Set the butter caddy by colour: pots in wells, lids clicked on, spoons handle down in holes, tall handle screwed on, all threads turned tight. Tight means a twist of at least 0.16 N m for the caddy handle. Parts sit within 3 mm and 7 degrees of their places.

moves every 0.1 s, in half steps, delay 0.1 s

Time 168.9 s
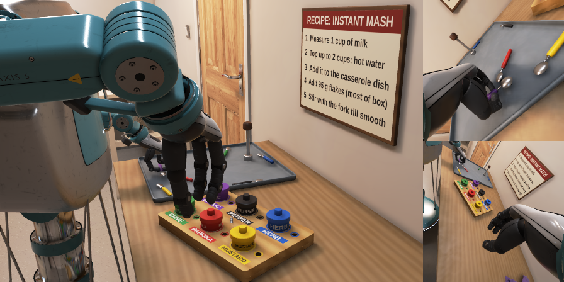C518 R493559367500600500547500588028t515526625i524568625m506569625e414512342 L452629571500600500402500483000t518465606i519443607m507456563e358564569

L537480489498564499500
L540484487498564499500
L543486486498564499500
L543490486498564499500e607432603
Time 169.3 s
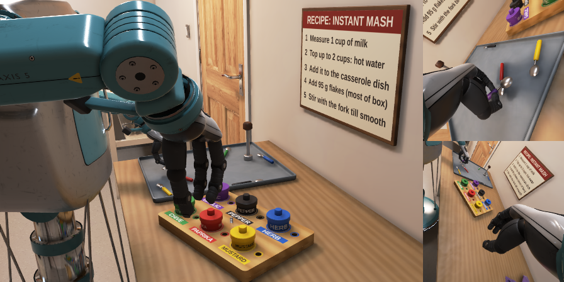C518 R493559368500600500547500588028t515526625i524568625m506569625e414512342 L460625569500600500404500528000t518465606i519444607m507455563e374551596

L544492489500562500500e619432585
L544494489500562500500e617444561
L542496492500562500500e595478530
L544496493500562500500e567522500
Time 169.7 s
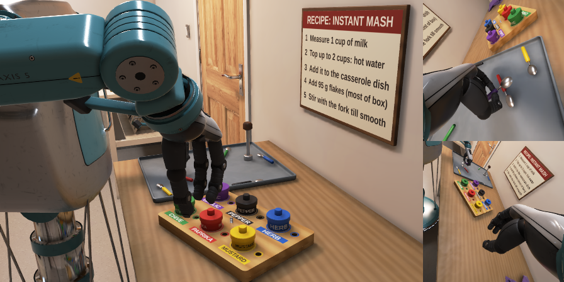C518 R493559367500600500547500588028t515526625i524568625m506569625e414512342 L468624566499600501427499568000t518465606i519444607m507455563e397541608

L544496489498564499500
L544498484497564501500
L544502484497564501500
L546502485500564500500
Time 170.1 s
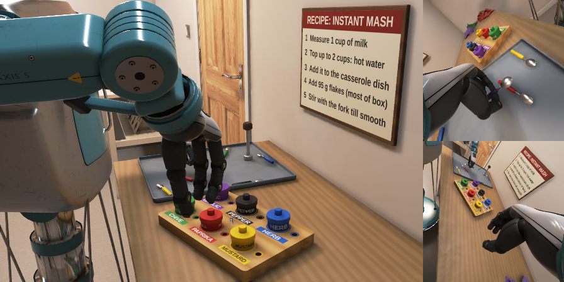C518 R493559368500600500547500588028t515526625i524568625m506569625e414512342 L479623563499600500471500596000t518465606i519444607m507455563e410553603

L543502486501564498500
L542504488500564500500
L542506488500562500500
L542508488500562500500
